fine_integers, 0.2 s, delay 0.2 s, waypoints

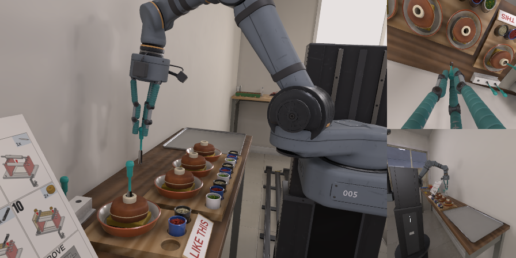R 31 -523 174, 5 -10 -99, 46 89 -6, 16. Base. Camera 738 -190 359, -94 -25 -22, -27 96 5
3074,-52349,17400,7228,29773,-1290,1624,0,0,0

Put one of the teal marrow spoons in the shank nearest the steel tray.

-6240,-48710,18400,7264,29868,-1091,1500,-35,-3,0
